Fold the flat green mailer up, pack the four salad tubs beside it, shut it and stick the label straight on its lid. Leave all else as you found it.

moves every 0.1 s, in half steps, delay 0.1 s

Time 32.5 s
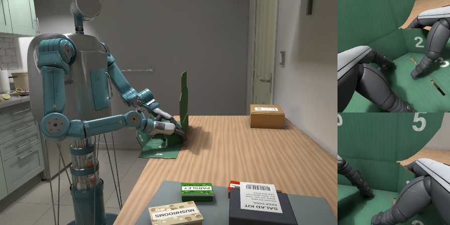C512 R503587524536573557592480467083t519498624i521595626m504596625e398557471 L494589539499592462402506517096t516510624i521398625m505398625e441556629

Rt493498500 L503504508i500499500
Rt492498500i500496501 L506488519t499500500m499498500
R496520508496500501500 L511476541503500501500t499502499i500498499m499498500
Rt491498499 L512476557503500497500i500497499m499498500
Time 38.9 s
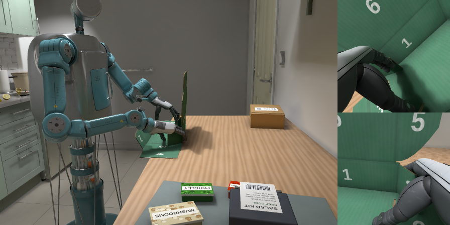C512 R503587525535573558593482467084t516497624i521597626m504596625e399557471 L495581573509600499402509517089t517505624i521402625m504401625e443553645

Rt485499498 L512494595502536512500t499496500i500502500m500503500
L505496587501538508500t499493500i500506500m500505500
L500500578499538504500t499493501i500507501
L496502571499538503500t500490501i500506501m500503500
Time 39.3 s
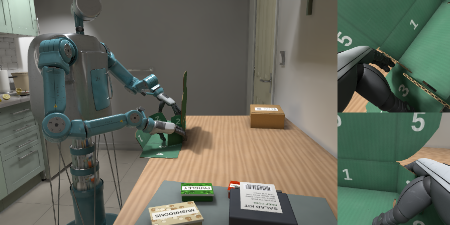C512 R503587525535573558593482467084t516497624i521596625m504596625e399557471 L497580593501600499410501543088t516505624i521401625m504403625e441541669

L494504565498538501500t500498500i500502500
Rt485499498 L489506563497538499500
L487506563497538499500
Rt486499498 L487506563497538499500
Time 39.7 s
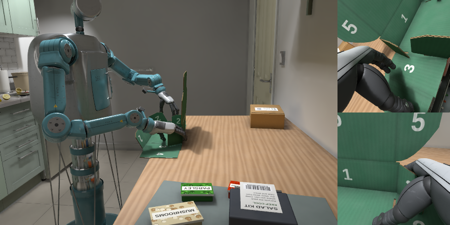C512 R503587525535573558593482468084t516497624i521596625m504596625e399557471 L495581610501600498428502569079t516500624i521406625m504405625e434526687

L489506563497536499500
L489506563497538499500
L489506563497538499500
L489508563497538499500
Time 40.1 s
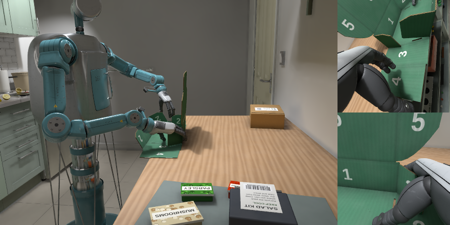C512 R503587525535573558593482468084t516497624i521596625m504596625e399557471 L493582622501600496447504584080t516501624i521406625m504405625e430518692

L488510559499538498500
Rt486499498 L487514551497540499500
L485520545496538499500
Rt487498498 L483528537488524496500
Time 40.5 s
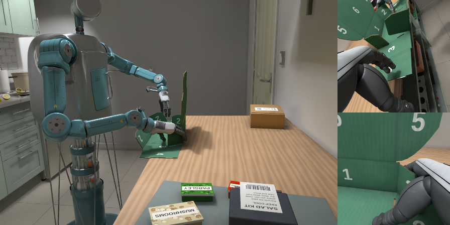C512 R503587525535573558593482468084t516497624i521596625m504596625e399557471 L490584636501600493476507597080t516501624i521406625m504405625e428515694

L483534531479510492500
L482542523470500493500
Ri499499501 L482548516466494492500
L482554510465490490500
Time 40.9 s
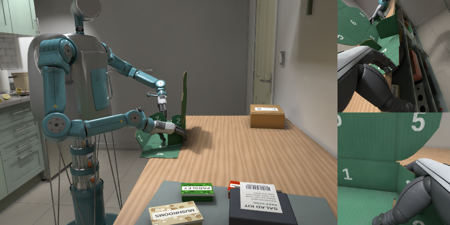C512 R503587525535574558593482468084t516497624i521596625m504596625e399557471 L487591641504598478483522596080t516501624i521406625m504405625e424518694

Rt486499499 L481558506465488490500
Ri500497500 L480560502465490490500e472580461
L484560501465490490500e477590444
L487556494466490492500e491588434
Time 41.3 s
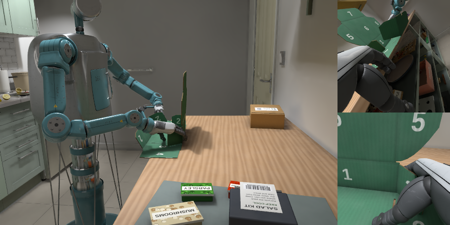C512 R503587525535573558593481468084t516497625i521596626m504596625e399557471 L483604642514586451478551583080t516501624i521406625m504405625e417536686

L493548479470492493500e505576431
L509536451482496497500e509558438
L522524432
L520506451
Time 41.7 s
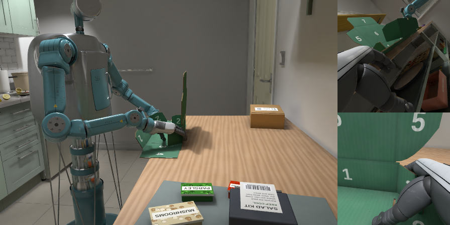C512 R503587525535574558593482468084t517497625i521596625m504596625e399557471 L482612636520575437477566571080t516501624i521406625m504405625e418547675

Ri501499500 L510486484502500499500
L503464508
L501444515
L501434510500502500500
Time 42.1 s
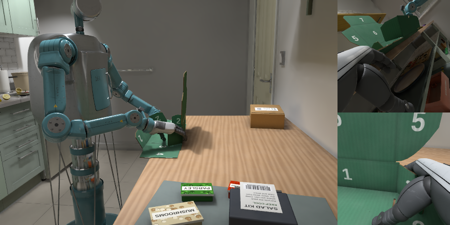C512 R503587525535574558593482468084t517497625i521596625m504596625e399557471 L485608631520575438477566572080t516501624i521406625m504406625e415546677

L503428503500504500500
L504426492498506501500
L505422484500508500500e499460534
L506420473503512501500e509456533
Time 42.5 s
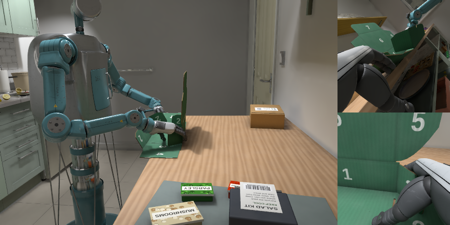C512 R503587525535574558593482468084t517497625i521596625m504596625e399557471 L485592631518576437479565573079t516501624i521406625m504406625e413538685

Rt486498498 L507420464507514502500e516456530
Rt486498497i500499501 L507426458511514503500e521458527
L506432454516514503500
L502438449518510504500m500498500
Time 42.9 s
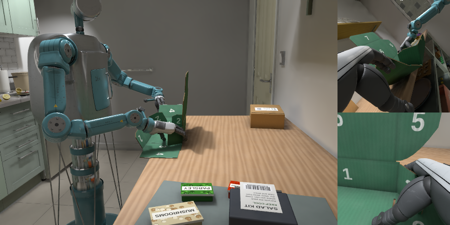C512 R503587525535574558593482468085t517497624i521597625m504596625e399557471 L486576623511580441485560579079t516501624i521406625m504407625e417529691

L499444446520506504500
L497452440522504503500
Rt486500498 L498460442521504501500
Ri500497500 L498476463
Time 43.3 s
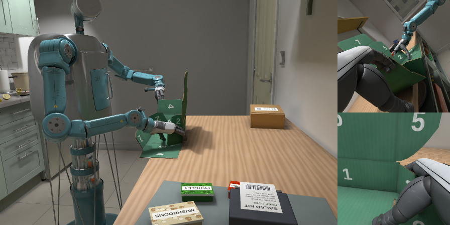C512 R503587525535574558593481468086t516496624i521598625m504596625e399557471 L485566613506588453488547587080t516501624i521406625m504406625e423523692

Rt485500498 L500492487503500501500
Rt485501499i499497500
Rt485501499
Rt485502499i500497501
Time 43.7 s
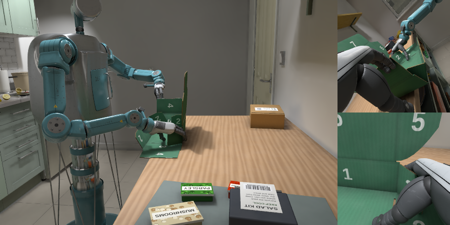C512 R503587525535573558593482467085t516497624i521596625m504596625e399557471 L485563608506591458488542590080t516501624i521406625m504406625e425522692

hold
Rt485502499
Rt484502499 L501502497
hold
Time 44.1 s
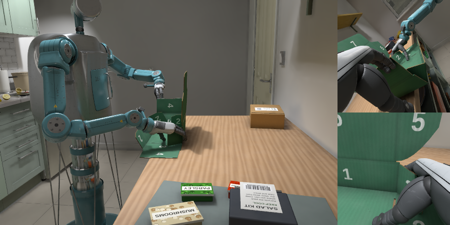C512 R503587525535574558593482468084t516497624i521596625m504596625e399557471 L485563608506590458488543590080t516501624i521406625m504406625e425522692

hold
Rt484502498
hold
L499496485507502502500
Ri501497500 L497488459516502503500
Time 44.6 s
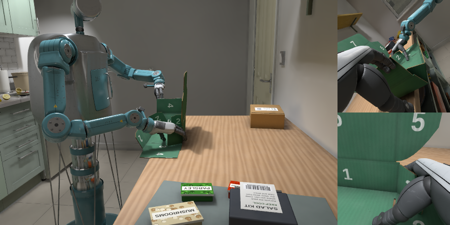C512 R503587525535573558593482468084t516498625i521596625m504596625e399557471 L485563608506590458488543590080t516501624i521406625m504405625e425522692

Rt484502498 L496484442519500506500m501499501
L494488439516496511500
L493498446509490514500
L487506456505484515500m500501499
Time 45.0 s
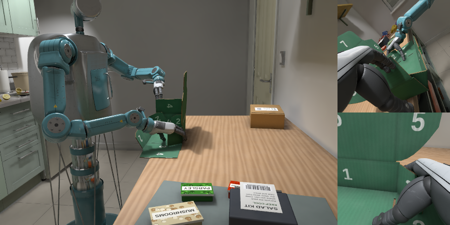C512 R503587525535573558593482467083t516498624i521595625m504596625e399557471 L483560598501595469486531594080t516501624i521407625m505404626e434524688

Ri500499501 L484512463501476515500
Rt484501498 L484518470494470515500i500497500
L483522474489468512500m499500500e480508504
L484522476487468511500
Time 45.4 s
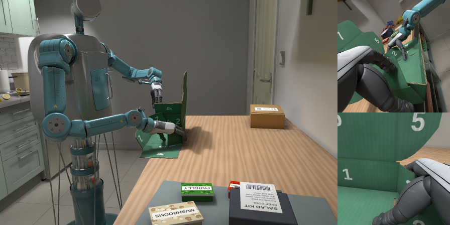C512 R503587525535573558593482468084t516498624i521597625m504596625e399557471 L480563590496595469468528590078t516501624i521409626m505405625e435527685

L482520478485468505500i501496499
L484518482487466498500i501496499
L484516484489464493500
L484514484489462493500
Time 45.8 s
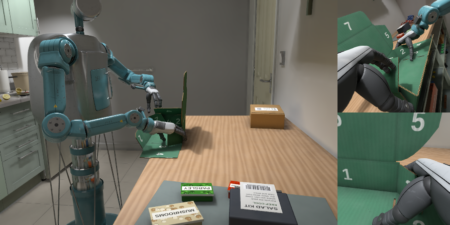C512 R503587525535573558593482467084t516497624i521597626m504596625e399557471 L477566586502591459446536576080t516501624i521406625m504405625e427531686

L487510487491466492500
Ri501497500 L493508492493474492500
Rt484502499 L496508493496480493500
L496508493498480494500
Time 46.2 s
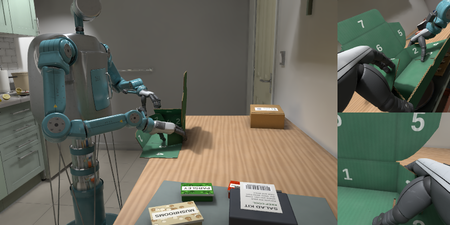C512 R503587525535573558593482467084t516497624i521597625m504596625e399557471 L474568583518587454432545558081t516501624i521404625m504405625e412543681

L496510493496480493500i500501501
L499512490492478488500
Rt484501498 L508512491494482489500i500502501
L523508494
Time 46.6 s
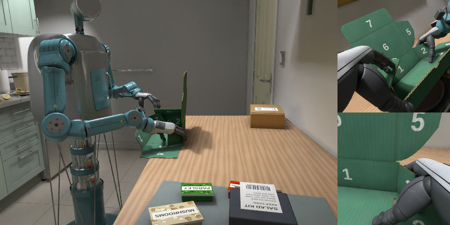C512 R503587525535574558593482468083t516498625i522596625m504596625e399557471 L474569581532582453427553543081t516501624i522404626m504405625e396553670

Ri500498501 L536504494503498501500i499501500
L542502494504500505500i499501500
L542500493505500509500
Rt484500498 L539502491508500510500
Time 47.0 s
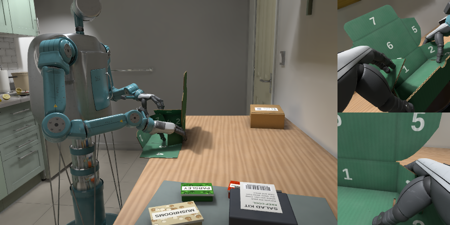C512 R503587525535574558593482468084t516498625i521597625m504596625e399557471 L480570580533583455426553542080t516501624i521406626m504405625e401554668

L532506489508500512500t499499501
L519512487510500518500
L513516487515500520500t498498501
L511518488520500523500
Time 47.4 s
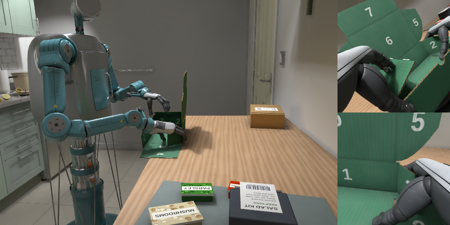C512 R503587525535573558593482467084t516498625i521597626m504596625e399557471 L485570578525588460422543545081t516502624i521407626m504405625e412555665

L509520489525500523500
Rt485500497 L507522489526500521500t499496500
L504520492525498517500
Ri500497500 L503520497525496517500
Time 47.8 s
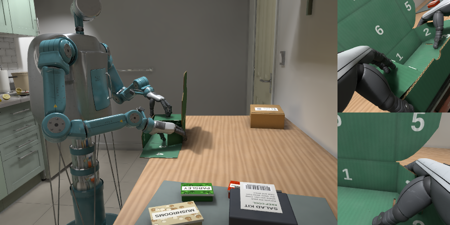C512 R503587525535573558593482467084t516497625i521596626m504596625e399557471 L487574577511596475416522550082t515502624i521406626m504405625e423556659

L497518499521496512500t500500501i500497500m501498501
L492516503516500505500m501498501
Rt484500499i500498500 L486514509515510499500t500505501i500495500m500495501
Rt484501499 L486510515513524496500
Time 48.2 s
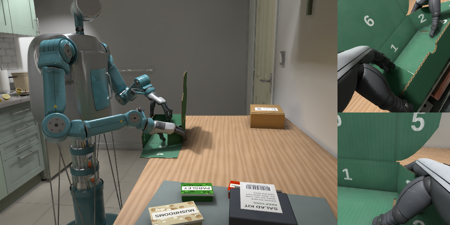C512 R503587525535573558593482467084t516497624i521595625m504596625e399557471 L486577577504599489414509551083t514501625i521404626m505402625e429557653

L489508518510534499500t501504499i500497500m499499500
Rt484501498i500499501 L496506518507536502500
Ri500500501 L503504516504536505500m499504500
L511502513504538505500t500501500
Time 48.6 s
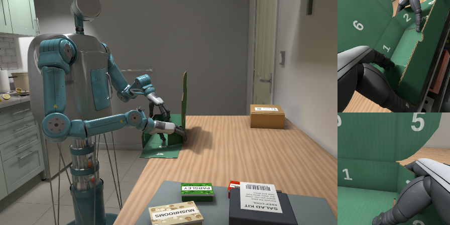C512 R503587525535573558593482468084t516497624i521596625m504596625e399557471 L484578581505600496430506571094t515506624i521399626m504395625e432551662

L515502512504538505500t500498500i500503500m500506500
L518502509504536505500m500506500
L514502504503528503500t500496501i500501500m500502501
Rt483501498i500497500 L507502502503514501500t500484501i500508501m500507501
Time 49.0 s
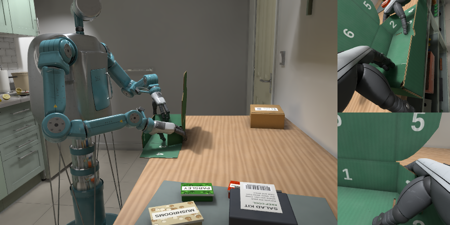C512 R503587525535573558593482467084t516497624i521597626m504596625e399557471 L486578583502600497449503586089t515505625i521402626m504398625e438547665

Lt501472501i500516502m500510501
hold
Lt500513498i500493498m500503500
Ri501498500 Li500487498
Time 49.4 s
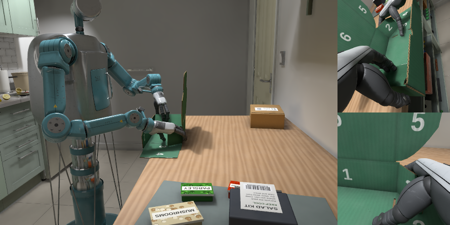C512 R503587525535573558593482467084t516497624i521596625m504596625e399557471 L487578583501600498455502589059t516482626i521413627m504403625e439546665

Li500486497
Li500496499
Ri501499501 L504502499t499500500i500502500
L515500499502510499500t500495501i500503501m500502500
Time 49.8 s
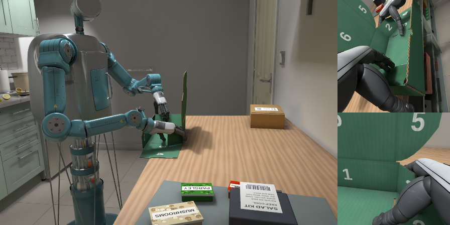C512 R503587525535573558593482467083t516498624i521595625m504596625e399557471 L487578583501600498455502589087t515504624i521401625m504402625e439546665

L528496501506520498500t500491501i500505501m500503500
L534498499507522496500
L532500496505522496500
Ri500498500 L529502492505522496500
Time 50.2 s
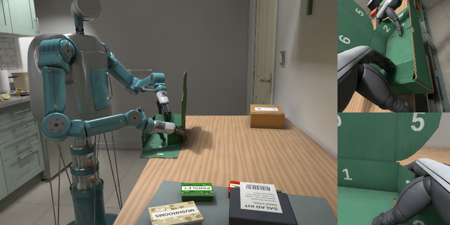C512 R503587525535573558593482467084t516497624i521597625m504596625e399557471 L492577583503600501465500594077t515496625i521405626m505403625e444543663

L529502492505522496500
Rt484501498 L527502493504522494500
L527502491504524494500
L527504491504524494500t500496500i500503500m499504500
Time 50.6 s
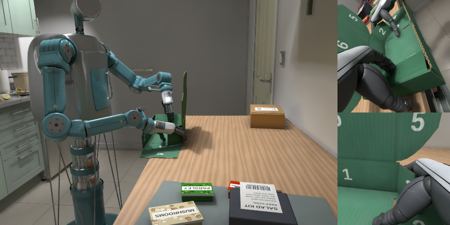C512 R503587525535573558593482467084t516498624i521596625m504596625e399557471 L498577581507600503482498598075t515495625i521406626m505404625e450541659

L527506491504522494500t500495500i500504500
Ri500498501 L523510492504522494500t500494500i500505500m500504500
L516510492504522494500t500493499i499506500m500505500
L510512492504514494500t500498500i499503500m500503501
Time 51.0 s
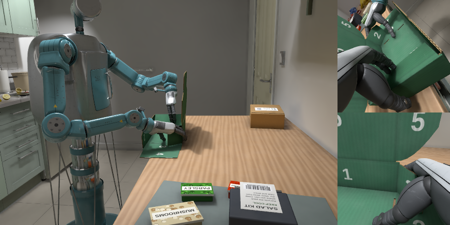C512 R503587525535573558593482467084t516498624i521597625m504596625e399557471 L503578580512599504499496600067t515491625i522409626m504408625e455539655

L506512494504506492500t500497499i499503499m500504500
L503518495506504492500t500497500i500504500m500505500
L501522497508502491500
L502522499503500497500t500496500i500504500m500505500
